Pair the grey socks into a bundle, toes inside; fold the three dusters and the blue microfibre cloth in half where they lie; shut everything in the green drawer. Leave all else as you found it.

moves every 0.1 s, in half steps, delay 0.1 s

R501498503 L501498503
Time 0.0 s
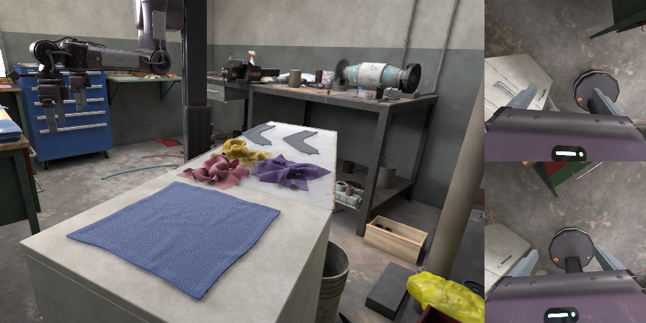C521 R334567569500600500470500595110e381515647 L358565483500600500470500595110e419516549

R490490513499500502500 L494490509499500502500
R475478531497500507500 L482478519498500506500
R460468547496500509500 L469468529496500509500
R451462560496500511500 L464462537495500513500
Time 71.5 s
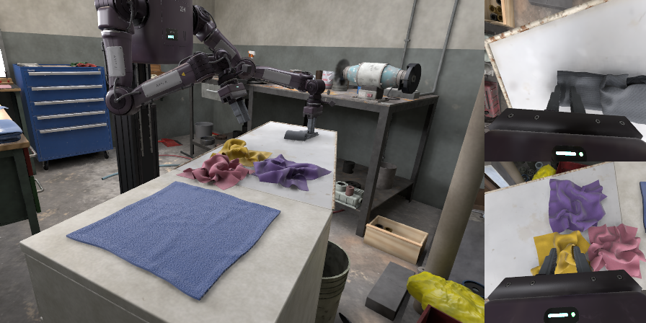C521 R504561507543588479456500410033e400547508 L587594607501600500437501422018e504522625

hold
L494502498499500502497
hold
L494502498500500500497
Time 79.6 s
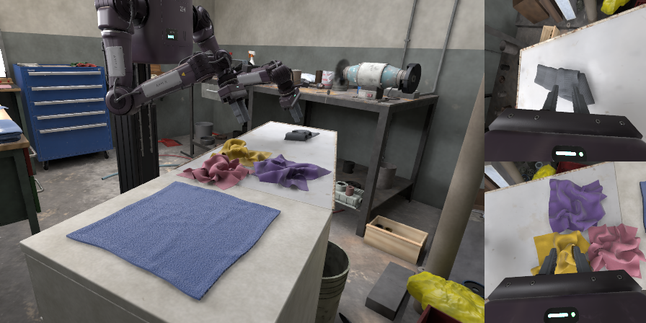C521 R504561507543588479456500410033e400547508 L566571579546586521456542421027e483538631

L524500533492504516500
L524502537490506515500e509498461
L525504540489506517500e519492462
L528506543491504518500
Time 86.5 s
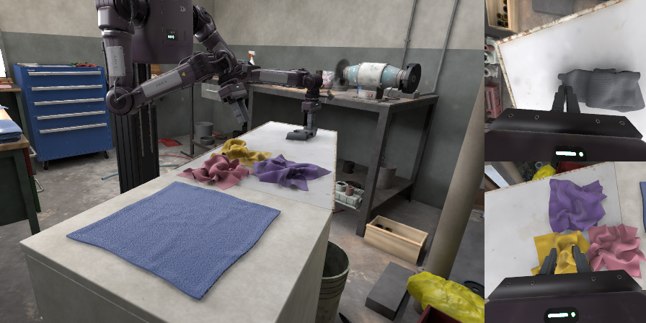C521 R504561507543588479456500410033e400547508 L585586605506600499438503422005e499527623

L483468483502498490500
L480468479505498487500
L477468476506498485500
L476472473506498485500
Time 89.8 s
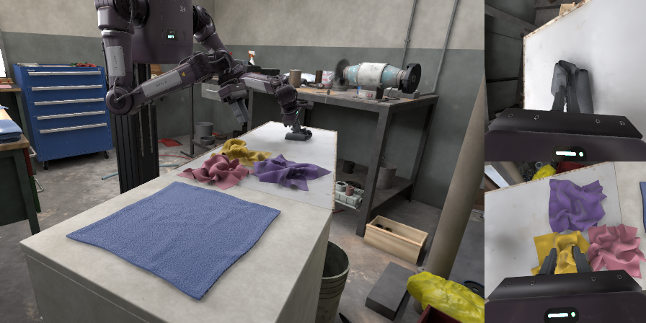C521 R504561507543588479456500410033e400547508 L566584581541576550465564431005e494532625

hold
hold
hold
L496498499
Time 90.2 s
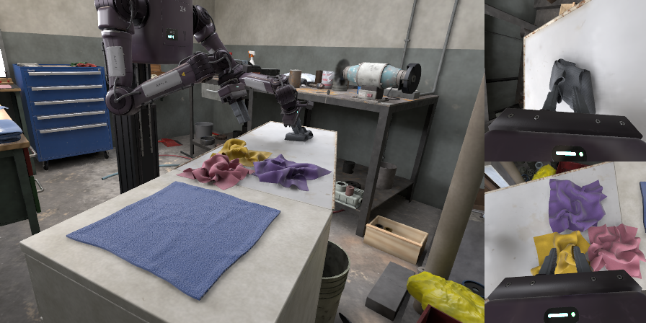C521 R504561507543588479456500410033e400547508 L566584581541576550465564431027e494532625

L497498497
L495496496
L495496496
L492496493498500499500
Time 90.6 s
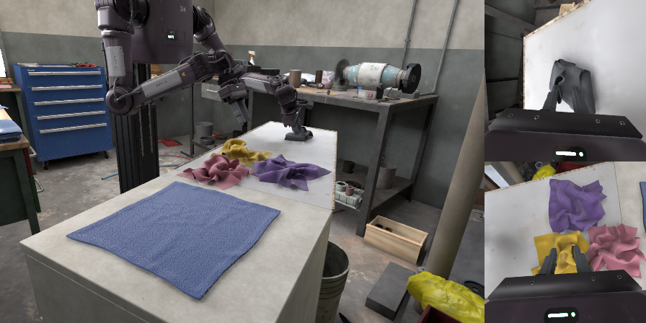C521 R504561507543588479456500410033e400547508 L566584580541576550465564431027e494532625

L492494488
L488490482499502497500
L484486474499502497500
L481484473497500497500
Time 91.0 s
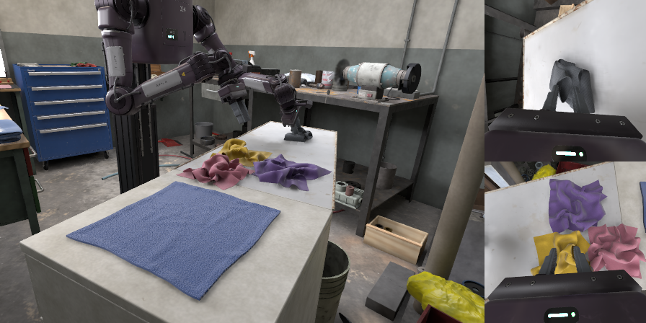C521 R504561507543588479456500410033e400547508 L564583578542576549465563431027e493532624

L482484476497500497500
L482484480490502498500
L482482485480504501500
L481480488475504503500
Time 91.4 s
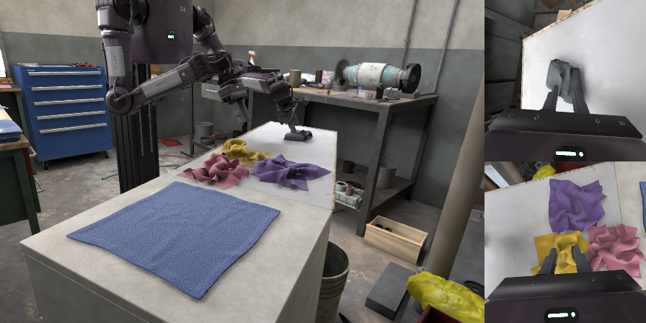C521 R504561507543588479456500410033e400547508 L560580572544578545466561428027e491534623

L478480489473502502500
L473478492473502502500
L471476493473504502500e455526500
L470474495474504501500
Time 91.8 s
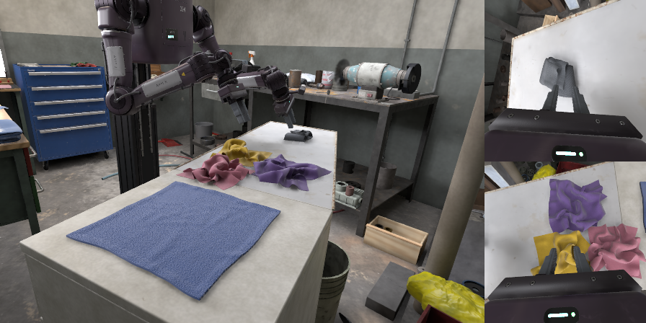C521 R504561507543588479456500410033e400547508 L556575570543586528463545419027e483539626

L469472496474502501500
L468472500473502502500
L467472502475504503500
L478480502485502500500
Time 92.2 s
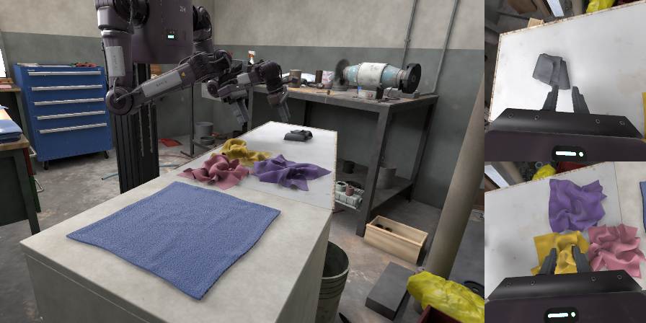C521 R504561507543588479456500410033e400547508 L549570569542591508460526412027e470545626

hold
L499498502
L499498502500500500500
hold
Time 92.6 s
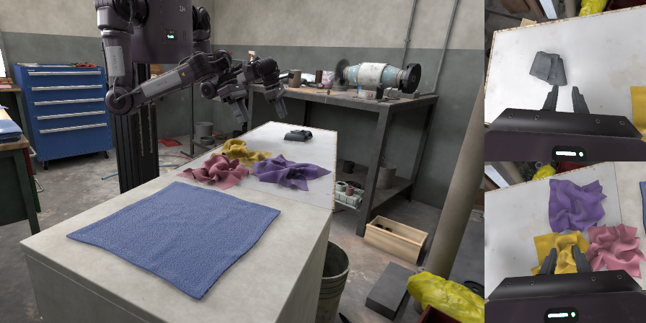C521 R504561507543588479456500410033e400547508 L547567570541591502459520411027e464546624

hold
R497492501e504494501 L498492499
R497480501e504482501 L498480499e503480497
R498464499e504466501 L498464499e504466495
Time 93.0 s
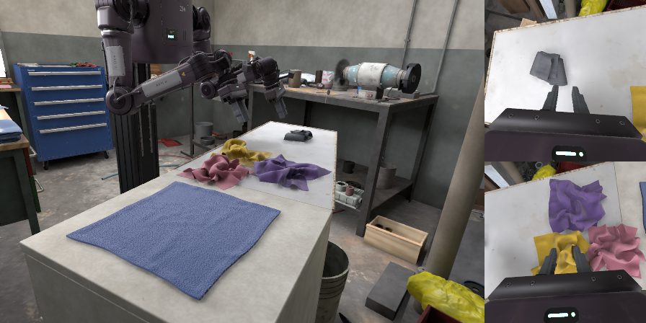C521 R504560507543588479456500410033e401547508 L547567570541591501459520411027e464546624

R498452499e505460504 L497452501e502458494
R497446501e505460509 L497446501e501458492
R497454501e505460504 L497454501e502460494
R497458501e504460501 L498458499e503460497
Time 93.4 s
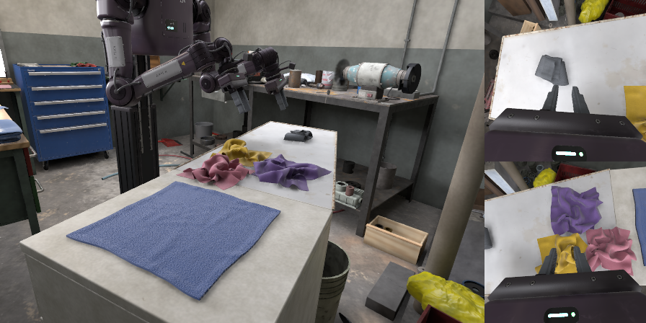C521 R504551507543588479456500410033e401539509 L547557570541591501459520411027e464538622

R498462499e503460499 L500460500e504460500
R498462499e503460499 L497462501e504460501
R498460499e503460499 L497460501e504460501
R497460501e501460498 L497460501e504460501
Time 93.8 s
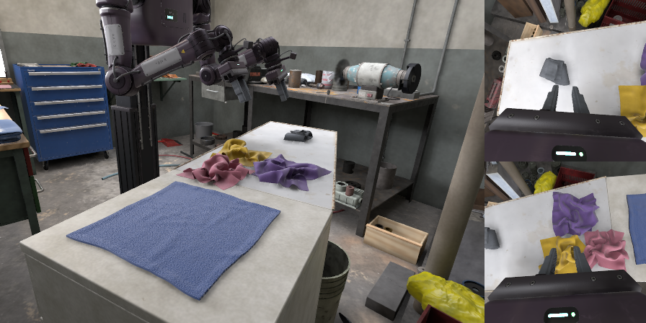C521 R504542507543588479455500410033e401530509 L547548570541591501459520411027e464529622

R497472501e497458490 L497470501e505460509
R497486501e498472488 Le505474509
hold
hold
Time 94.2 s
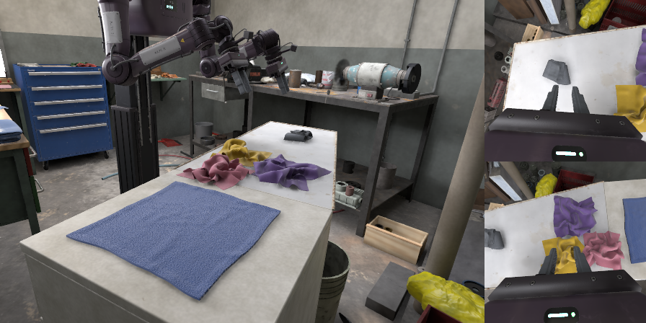C521 R504536507543588479456500410033e400522507 L547542570541591501459520411027e464521624

hold
hold
R483512495502500505500 L474506490499500504507
R469526490505500509500 L450518478498500510500
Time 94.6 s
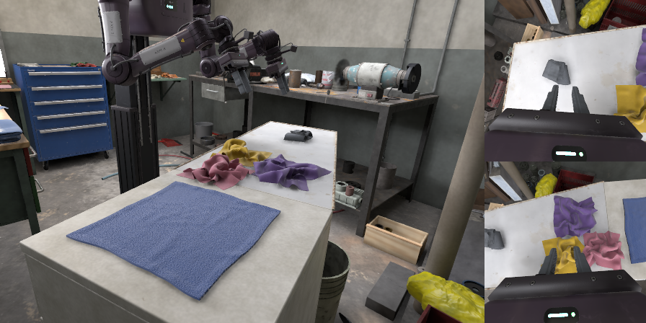C521 R504536507543588479456500410033e400522508 L547542570541591501459520411027e464522624

R465530491505500510500 L441522475497500512500
R465528491505500510500 L441520475498500510500
R466530489506500511500 L444522474498500510500
R468530489506500511500 L447522477497500512500
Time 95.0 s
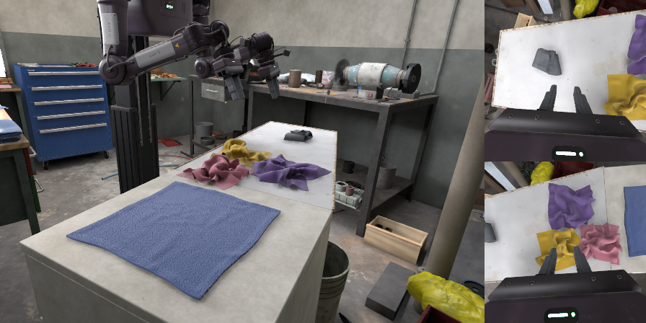C521 R497542505536591482456500410033e395523514 L535547565534594500458515411034e457523622

R467530491504502512500 L445522476497500512500
R465528491504502512500 L443522476498500510500
R465528491505500510500 L443522476498502510500
R465530491505500510500 L445522476497502512500
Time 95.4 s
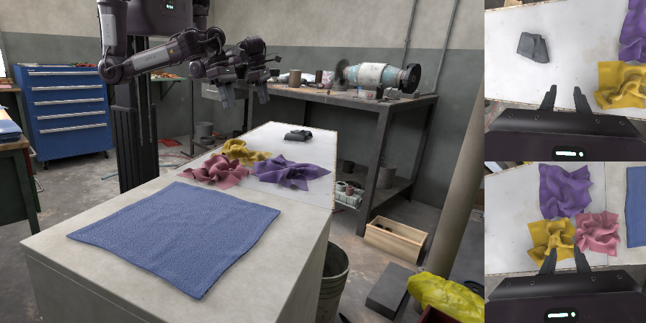C521 R490549503528595486455500411033e392523521 L523552559526597499457511411034e451523620

R467530491505500510500 L445522476497500512500
R467530491506500511500 L445524476498500510500
R468530489506500511500 L445522476498500510500
R465530491505502510500 L444522478497500512500
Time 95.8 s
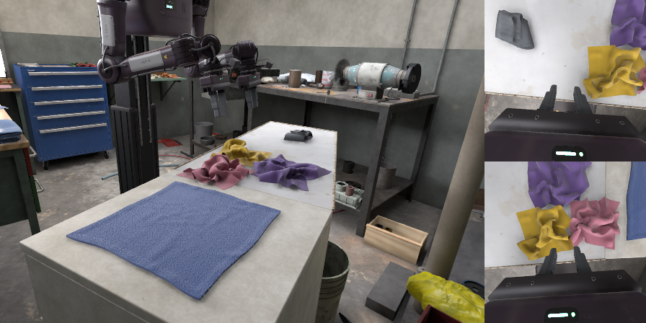C521 R482557500519598491455501411033e389523528 L510558553517599497455505411034e445524620

R465528491504502512500 L445522476497500512500
R469526490505500510500 L447522477498500510500
R481516495502500505500 L466512487498500506500
R494504500501500503500
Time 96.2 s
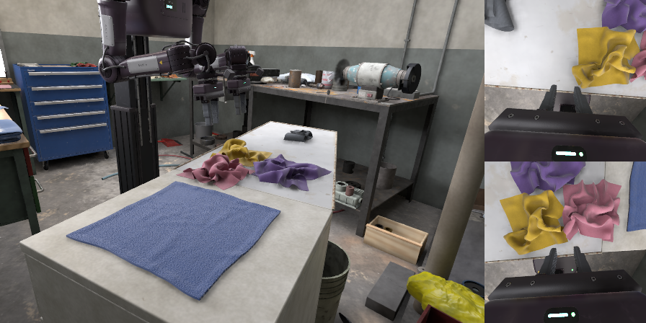C521 R476563499512599494455500411033e388522531 L499563549510599496455501411034e442523619

R499498502
hold
hold
hold
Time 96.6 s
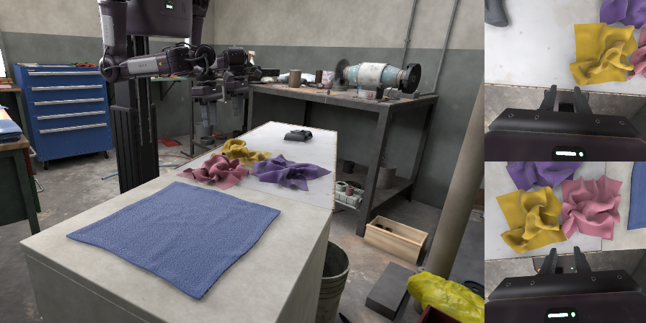C521 R475564498511599495455501411033e388522531 L498563548509600495455500411034e441523619

hold
R499498502
L499500502
hold
R499500502
hold
R499504504500498500497 L497502501500508500493
R500512506499496502500 L496512500502520501500
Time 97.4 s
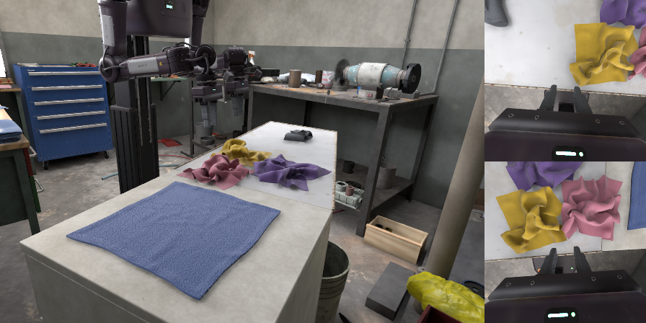C521 R475564498511599495455500411033e388522531 L498563548509600495455500411034e441523619

R501518509501496503500 L492520499504528501500
R501518509501496503500 L492520499503530503500
R501520509501496503500 L494520500501530503500
R501520509500496504500 L491520501502530501500
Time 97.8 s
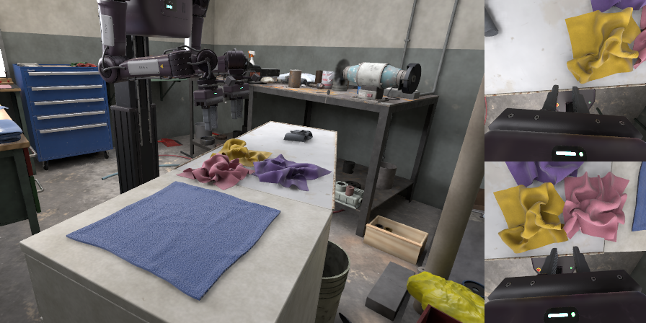C521 R476567500509600496457500410030e388523529 L497567548506600496439501421027e441523619

R500520511502494505500 L491520501502530501500
R501520509503494503500 L492520499503530503500
R501520509501496503500 L494520500503530503497
R501518509501496503500 L492518499502530501500
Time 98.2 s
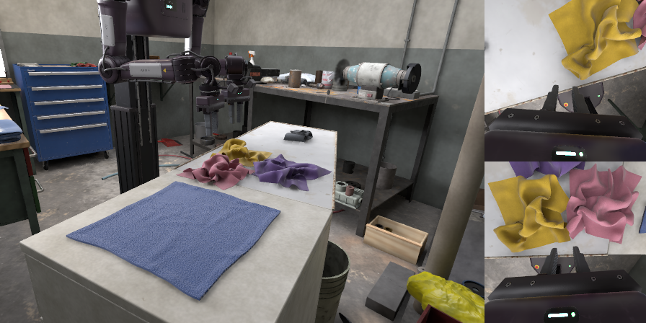C521 R476572502506600498461500408030e389523528 L495572548504600496422501437027e442523618

R501518509501496503500 L492518499502530501500
R501520509501494503500 L492520499504530501500
R501520509501494503500 L494520500504530501500
R501520509501496503500 L494520500501530503500
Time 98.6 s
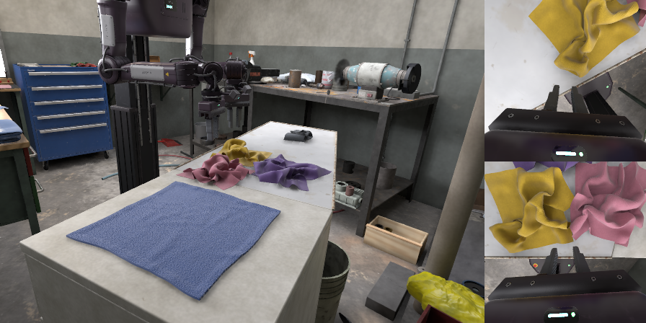C521 R477577503504600498464500407030e390523525 L494576547502600498410501456024e444523618

R501520509502496505500 L492520499501530503500
R501520509502496505500 L492520499502528501500
R501514509501496503500 L494514500502522501500
hold
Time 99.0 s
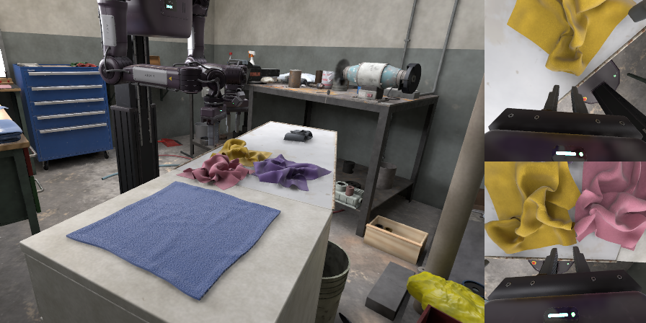C521 R477581505500600500468500405030e392523524 L493581547501600499402500478024e447523618

L497500501
L497500501500500500500
hold
R499502502 L500506500500502500500
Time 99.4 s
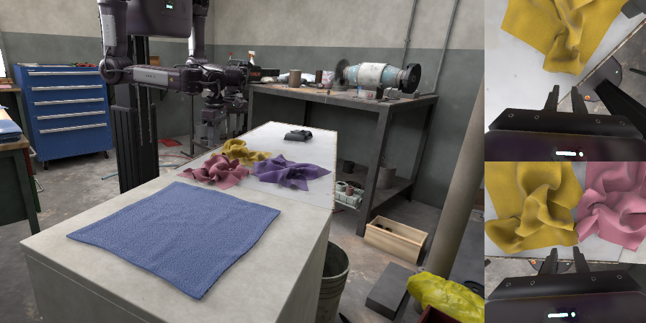C521 R477582506500600500468500405030e392523523 L492582547500600500401500483024e448523618

R501508503 L500518500
R501514503 L501524498500504500500
R499514502 L500524494
R500514500 L500520494500504500500e532496500
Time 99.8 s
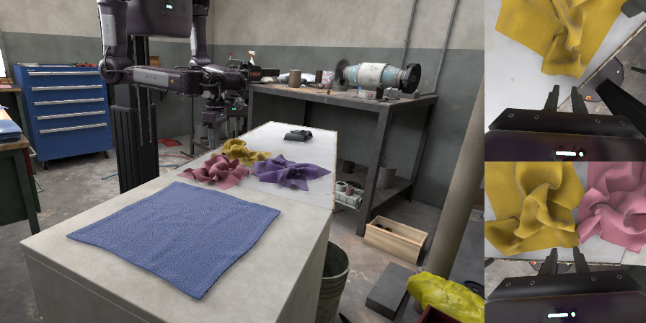C521 R478585506500600500468500405030e392523522 L493586546500600500401500485024e451523619

R499514502 L501516492500506500500
R499514502 L502512490
R497516501 L501506486
R497516501 L500504483
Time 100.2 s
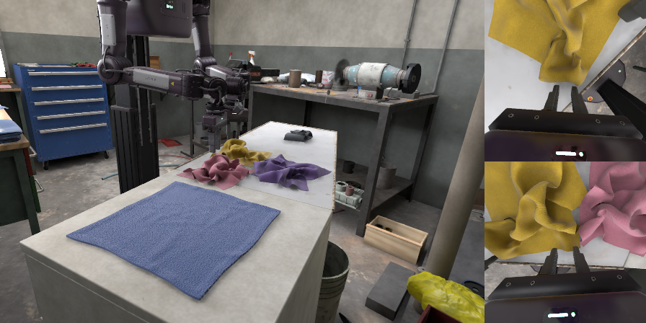C521 R478588506500600500469500405030e392523520 L493590544500600500401500488024e457523619

R499518502 L501504481
R499520502 L499508487
R500520500 L500512496
R498516499 L499518502
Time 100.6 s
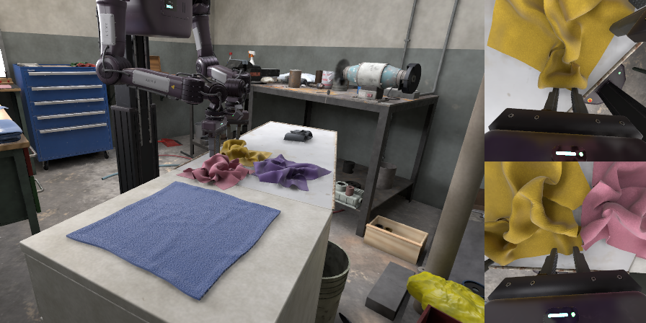C521 R478593506500600500469500405030e392523516 L493592540500600500401500488024e461522617

R499512504 L499516502
R499506504 L499510504
L499504502
L499502502
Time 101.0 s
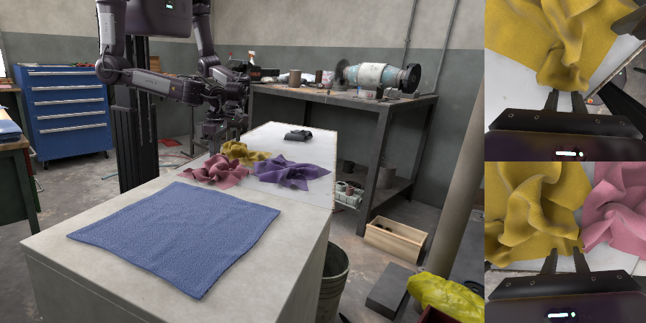C521 R478594506500600500468500405030e392523516 L493594540500600500401500488024e462522618

hold
hold
R497504501500500500497 L499502502500500500497
L499500502
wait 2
L497500501500500500497
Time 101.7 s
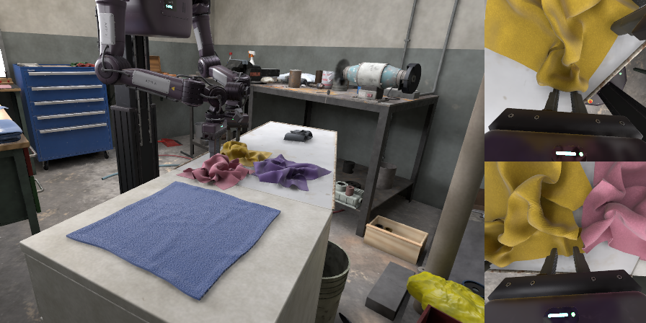C521 R478594506500600500468500405030e392523515 L494594540500600500401500488021e462522618

R497504501500500500497
L497500501500500500497
R496504500500500500497
L499500502500500500497
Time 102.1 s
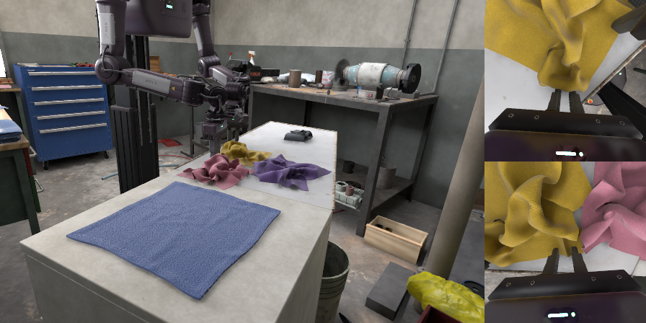C521 R478594506501600500468500405024e392523515 L493594540500600500401500488015e462522618

R496504500500500500497
L499500502500500500497
R495504502501500503497
L499500502500500500497
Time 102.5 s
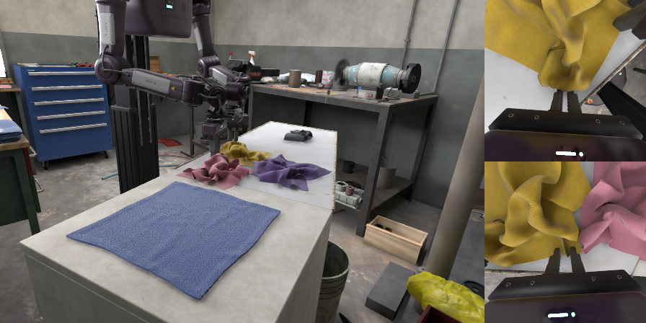C521 R478594506501600500468500405019e392523515 L493594541500600500401500488009e462522618

R497504501500500500497
hold
R497504501500500500497
hold
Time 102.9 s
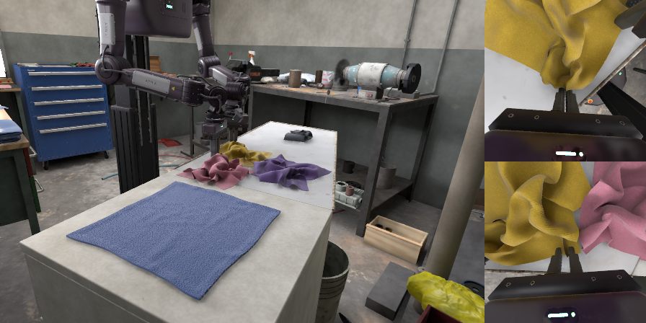C521 R478594506501600500468500405013e392523516 L493594541500600500401500488003e462522618

R496504500500500500497
hold
R495504502499498502497
hold
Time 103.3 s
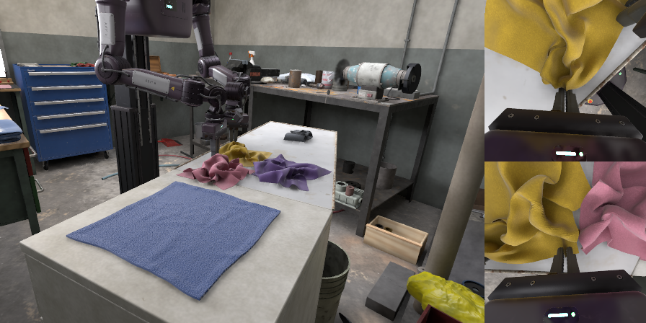C521 R478594506501600500468500405003e392523515 L493594541500600500401500488003e462522618

hold
R497504501
hold
R497504501502500501507
hold
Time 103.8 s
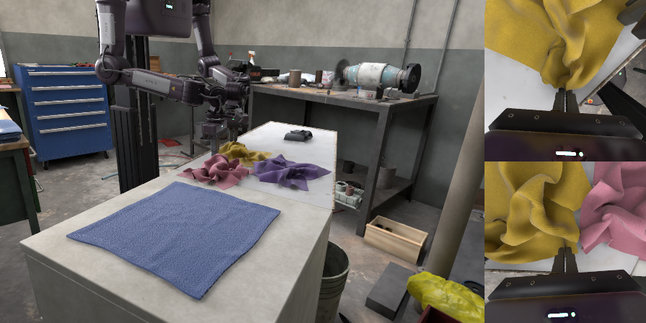C521 R478594506500600500469500405003e392523515 L493594541500600500401500488003e462522618

hold
hold
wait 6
R497490503499502497504 L500488504499504497497
R497476503497504497500 L502474507500510496500
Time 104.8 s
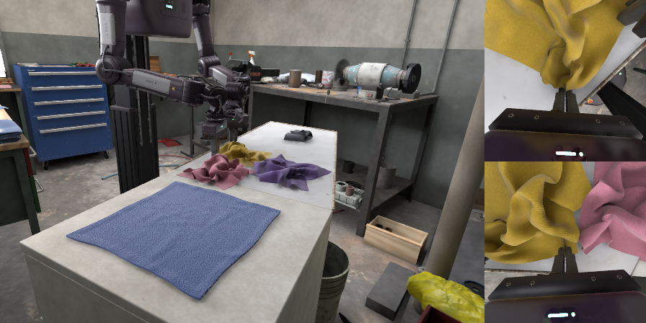C521 R478594506500600500469500405003e392523516 L493594541500600500401500488003e462522618

R499468504497504497500 L503466510500510496500
R500464506500504496500 L500464511497510497504
R500462506500506496500 L502464512497510497500
R500462506497506497500 L506462513500512496500
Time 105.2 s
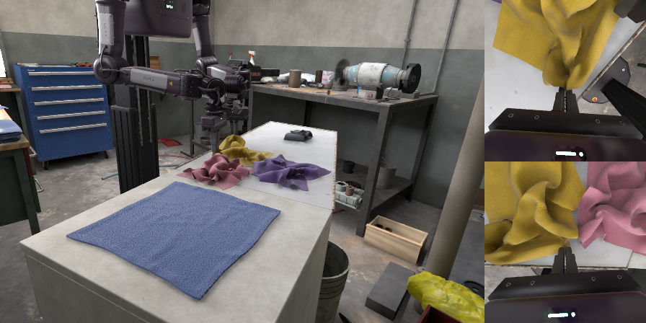C521 R478587507504600499465500406003e390523518 L494587543503600498400503496002e459522619

R502460505496504494500 L507460516499516491500
R502460505495504490500 L507460516498518488500
R502458507494506487500 L511458517499520487500
R502456507494506487500 L512456520499520487500
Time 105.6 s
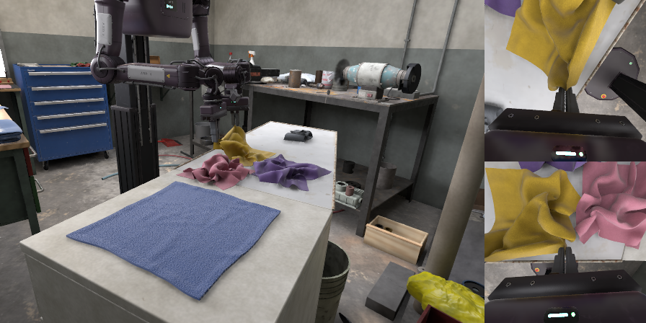C521 R479578508509599496462500408003e386523519 L496578546510599496401510508002e455523621

R502454505496504488500 L514454520499520487500
R503452508496504488500 L515454523499520487500
R504452506494506489500 L517452524498520488500e473502515
R504452506494508489500 L519450527499520487500e470502516
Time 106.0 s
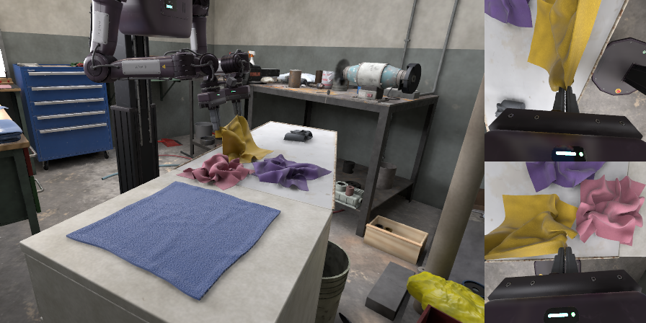C521 R480567509520598491458500409003e381522516 L500566551519598491406521525002e449523624

R507448509496506488500 L518448524497520486500e473500513
R505450509495504490500e502500490 L518450524499520487500e476500506
R502468505496502494500e505500493 L511468517498512493500e483498500
hold
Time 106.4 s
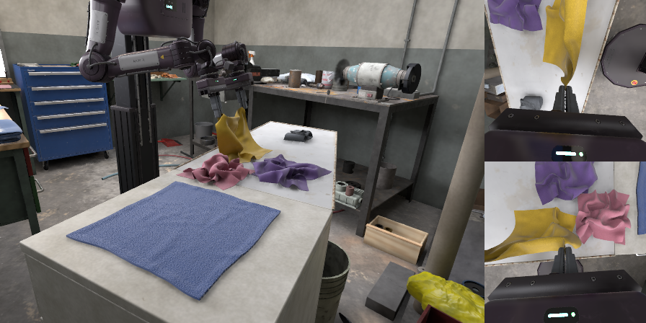C521 R482557511526596487455500411003e380522513 L504557555526596487411529536002e444523626

hold
R499500502 L500500500
hold
hold
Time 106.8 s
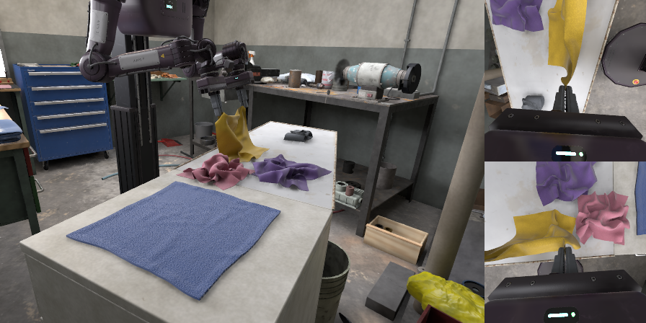C521 R482557511526596487455500411003e381521513 L504557555526596487412529537002e443523626

hold
hold
R504482501498500495500 L503482503498502493500
R507464503495500490500 L509466506496502488500
R507458505494500487500 L510460506494502487500
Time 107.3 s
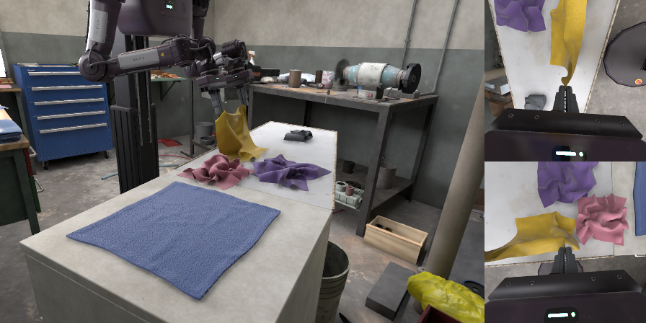C521 R482555511529595486455500411003e380521512 L505554556529595486413533537002e444523627

R507460505494500487500 L510462506494502487500
R507460503494500487500 L510462506494502487500
R507460503494500487500 L510462506496502488500
R509458504494500487500 L512462507496502488500
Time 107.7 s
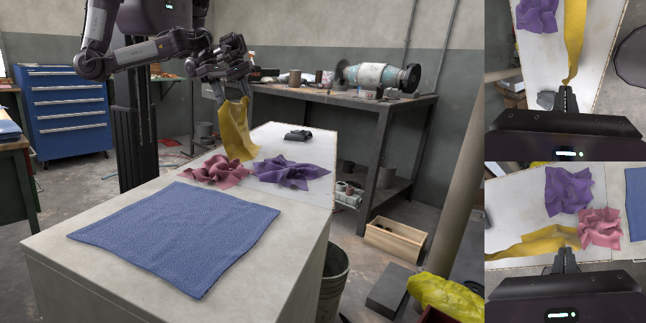C521 R484546512538591481455500411003e380520505 L508546557538591481417542537002e445523631

R509458506494500487500 L512460507494502487500
R507460505494500489500 L510460506494502487500e517496528
R507460505494500489500 L510462506494502487500
R509460506494500487500 L510462508494502487500
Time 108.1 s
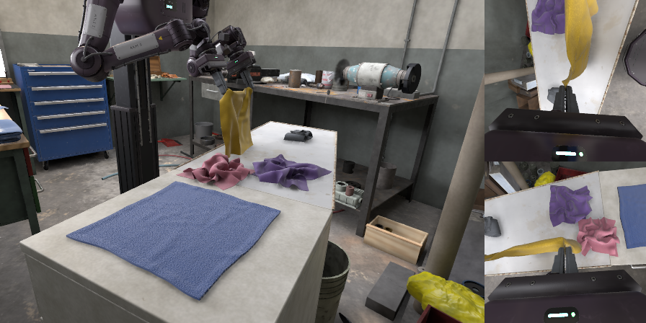C521 R486537512546586477455500411003e382518496 L510538558546586477422551536002e447522635

R509460504494500487500 L512460509494502487500
R507458503494500487500 L510460506494502487500
R507460505494500489500 L510462506494502487500
R507460505494500489500 L510462506496502488500
